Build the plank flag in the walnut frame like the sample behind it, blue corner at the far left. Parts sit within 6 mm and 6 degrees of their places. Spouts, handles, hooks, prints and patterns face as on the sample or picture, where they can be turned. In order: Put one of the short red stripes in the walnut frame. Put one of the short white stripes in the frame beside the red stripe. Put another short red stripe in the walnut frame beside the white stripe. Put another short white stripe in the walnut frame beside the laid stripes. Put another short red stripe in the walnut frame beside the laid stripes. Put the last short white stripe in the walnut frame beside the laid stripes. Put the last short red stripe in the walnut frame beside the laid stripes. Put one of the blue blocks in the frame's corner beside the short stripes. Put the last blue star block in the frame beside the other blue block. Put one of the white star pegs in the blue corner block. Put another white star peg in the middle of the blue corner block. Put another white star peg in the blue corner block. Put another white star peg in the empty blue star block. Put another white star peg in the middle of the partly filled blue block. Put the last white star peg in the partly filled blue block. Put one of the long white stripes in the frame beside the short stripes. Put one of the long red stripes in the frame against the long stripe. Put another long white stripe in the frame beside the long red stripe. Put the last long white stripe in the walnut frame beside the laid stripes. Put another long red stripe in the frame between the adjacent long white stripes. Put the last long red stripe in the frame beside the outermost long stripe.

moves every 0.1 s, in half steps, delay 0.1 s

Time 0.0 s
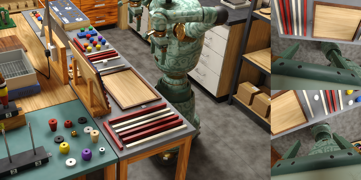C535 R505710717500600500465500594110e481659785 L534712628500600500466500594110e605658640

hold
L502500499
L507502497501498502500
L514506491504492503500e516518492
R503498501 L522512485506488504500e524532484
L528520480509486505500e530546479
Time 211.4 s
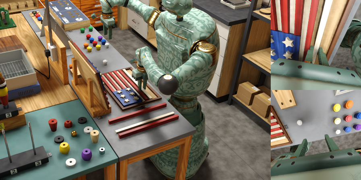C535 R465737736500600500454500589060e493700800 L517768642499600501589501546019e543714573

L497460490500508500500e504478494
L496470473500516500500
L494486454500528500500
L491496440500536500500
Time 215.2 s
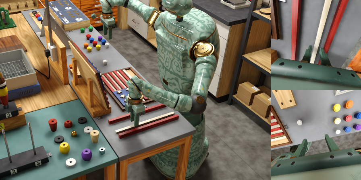C535 R465737736500600500454500589060e493700800 L505767568499600499546500411027e575732559

L502524499
L502512499
L500502500
hold
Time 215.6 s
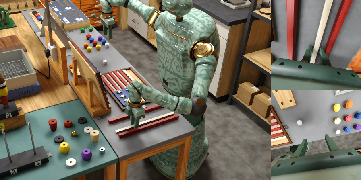C535 R465737736500600500454500589060e493700800 L505771568499600499546500411027e576736560

L501500502500500500473
hold
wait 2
L500498500
L500492500
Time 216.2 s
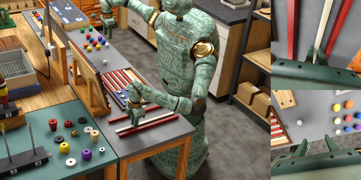C535 R465737736500600500454500589060e493700800 L505771568499600499546500411015e576736560

L500484500
L502474499
L501468502
L501462506500502500500
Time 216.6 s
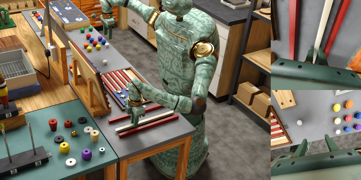C535 R465737736500600500454500589060e493700800 L505768568499600499546500411015e575734560

L501460515502508499500
L502470541501518497500
L503482565501528497500
L502492583499534498500
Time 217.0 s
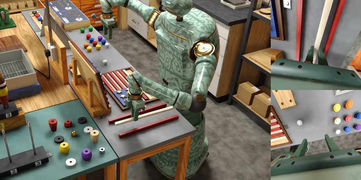C535 R465737736500600500454500589060e493700800 L505761572499600499540499408015e574729558

L504496587501536497500e475492508
L504498587502538499500e471492509
L504498587502538499500
L504500587501536497500
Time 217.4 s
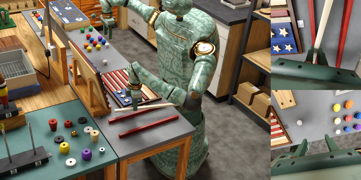C535 R465737736500600500454500589060e493700800 L506760590500600498515498401015e568727560

L504498587501536497500
L504498587502536499500e453488523
L504498587501536497500
L503498585501538497500
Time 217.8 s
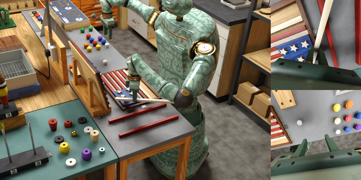C535 R465737736500600500454500589060e493700800 L506760609501600498487498401015e559726564

L504498587502538499500
L504498587502536499500e448490539
L503498585501536497500e445486542
L503496585499536498500
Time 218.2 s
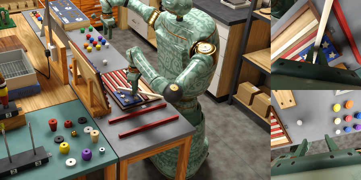C535 R465737736500600500454500589060e493700800 L507760627502600498460499408015e547724571

L504498587500536500500
L504498587502536499500
L505500584501536497500
L503498585501536497500
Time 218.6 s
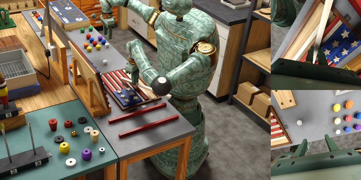C535 R465737736500600500454500589060e493700800 L508760646503600496437499422015e535723583

L503498585502536499500e458494569
L504498587502538499500e463494571
L503500581502534499500e470502572
L504508558500524500500
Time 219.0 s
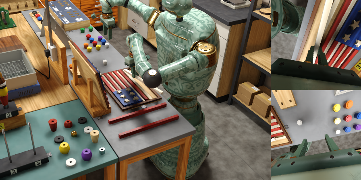C535 R465737736500600500454500589060e493700800 L508760664503600495418500443015e526722598

L502516532500514500500
L502514514502508499500
L501508506
L502502504
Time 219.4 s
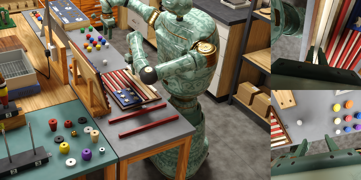C535 R465737736500600500454500589060e493700800 L508763673503600495411501454015e523725606

hold
hold
hold
L500498500498500501500
hold
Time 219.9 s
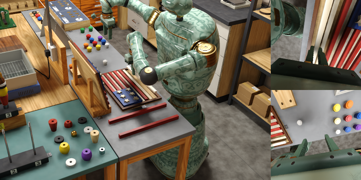C535 R465737736500600500454500589060e493700800 L508763673503600496411501454015e523725607

hold
L502500499
L502502499
L503512501501500502500
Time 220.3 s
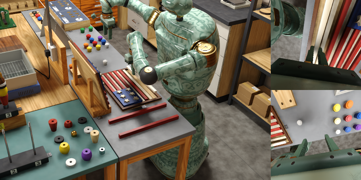C535 R465737736500600500454500589060e493700800 L508763673503600495411500454015e523725607

L504524503
L500526504
L498520505
L500512504501500502500
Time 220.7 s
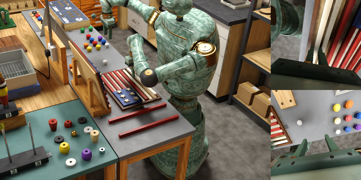C535 R465737736500600500454500589060e493700800 L508768674502600495411500454015e524729607

L501506502504500503500
L500504500506500504500
L499504498505500502500
L496504495504500503500
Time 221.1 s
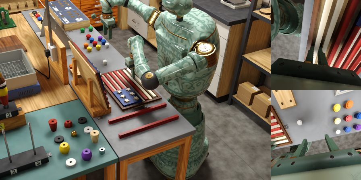C535 R465737736500600500454500589060e493700800 L508769674500600498411499454015e525732607

L489504492
L484500490
L484500490
L491500495
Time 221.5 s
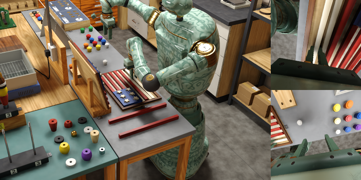C535 R465737736500600500454500589060e493700800 L506770672499600500411499454015e526734605

hold
L505498502
L509498505
L514498506
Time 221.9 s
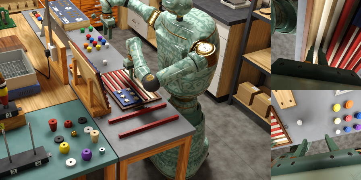C535 R465737736500600500454500589060e493700800 L505770672499600499411499454015e527734605

L514500506
Le502510504
L503500501
hold
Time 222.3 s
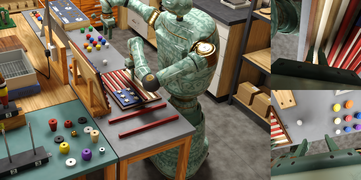C535 R465737736500600500454500589060e493700800 L507770673499600500411499454015e527735606

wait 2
L500502500502500499510
L500502500502500499504
L500496500500500500500
L503484501
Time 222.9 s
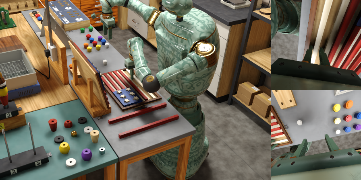C535 R465737736500600500454500589060e493700800 L507770673500600500411500454018e527736606

L503474501
L500466500
L499460494500498500508
L500460482500492500500
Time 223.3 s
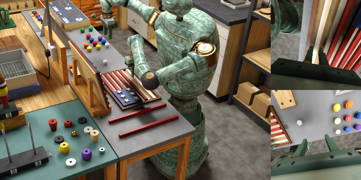C535 R465737736500600500454500589060e493700800 L507766673499600500411499454019e525731605

L502470457500482500500
L500486427500472500500
L501496406500464500500
L502500402500460500500e549498417
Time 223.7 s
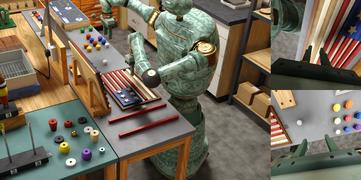C535 R465737736500600500454500589060e493700800 L507760664499600500417499444027e527724596

L502502402500460500500e553502421
L502502402500462500500e558498426
L502502402497462499500e560496431
L502502402497460499500
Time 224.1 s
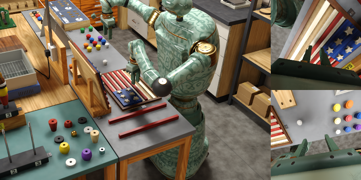C535 R465737736500600500454500589060e493700800 L508760643499600501437500422027e539724579

L503502401500460500500
L502502402500462500500
L502502402498462501500
L502502403498462501500
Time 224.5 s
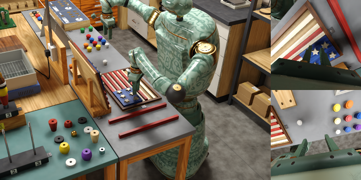C535 R465737736500600500454500589060e493700800 L508760622499600500463500407027e553723567

L502502402498460501500
L502502402499460498500
L503502401499462498500
L503502401498462501500
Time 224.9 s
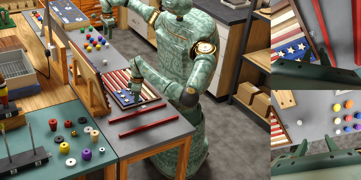C535 R465737736500600500454500589060e493700800 L508761601499600500491500400027e567722559

L502502403498462501500e544502485
L502500403498462501500
L502502402500460500500
L502502402498460501500
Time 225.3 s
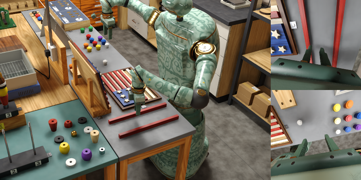C535 R465737736500600500454500589060e493700800 L509762579499600500520500402027e577722556

L502506417498468501500
L501512442498478501500
L501512466498486501500
L501508484
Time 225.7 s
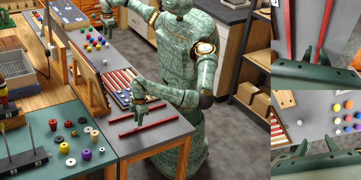C535 R465737736500600500454500589060e493700800 L509763562499600500543500409027e581721555

L501504493500498500500
hold
hold
L500500500498500501500
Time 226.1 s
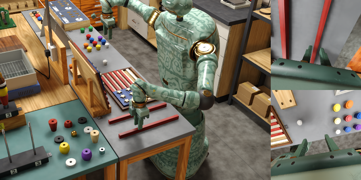C535 R465737736500600500454500589060e493700800 L509765559499600500546500411027e582722555

hold
L501498502
L501498502
hold
hold
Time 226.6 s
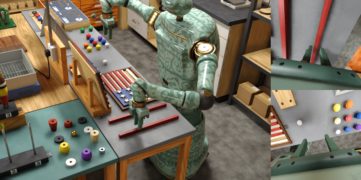C535 R465737736500600500454500589060e493700800 L509765560499600499546500411027e582722555

L501508502
L501516502
L501518502
L502516499
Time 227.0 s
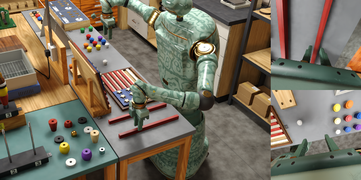C535 R465737736500600500454500589060e493700800 L509767560499600499546500411027e582723555

L502510499
L500504500
hold
hold
L501500502500500500473
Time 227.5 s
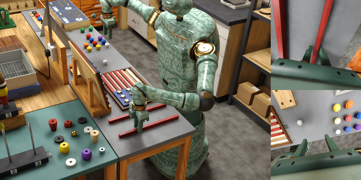C535 R465737736500600500454500589060e493700800 L509769560499600499546500411027e582724555

hold
hold
L502498499
L502496499
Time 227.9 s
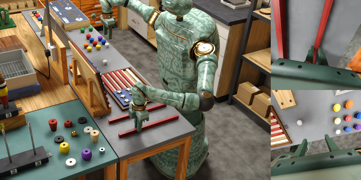C535 R465737736500600500454500589060e493700800 L509769560499600499546500411015e582724555

L500492500
L500484500
L500474500
L501466502
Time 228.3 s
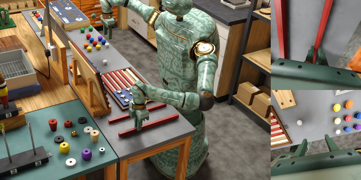C535 R465737736500600500454500589060e493700800 L509767560499600499546500411015e582723555

L503462505500498500500
L502460513502494499500
L504470531502484499500
L505484553502472499500
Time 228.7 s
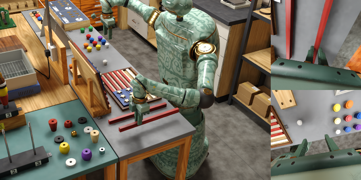C535 R465737736500600500454500589060e493700800 L509759562499600500549500413015e581719555

L509494565502466499500
L509496569502464499500
L509498569502462499500
L509498569504462498500
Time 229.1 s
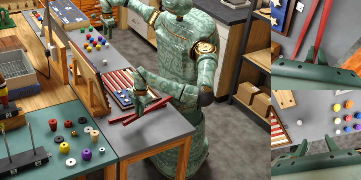C535 R465737736500600500454500589060e493700800 L511758575499600500569501428015e581716554

L509498569504464498500
L509498569502464499500
L509498569502464499500
L507498570502462499500
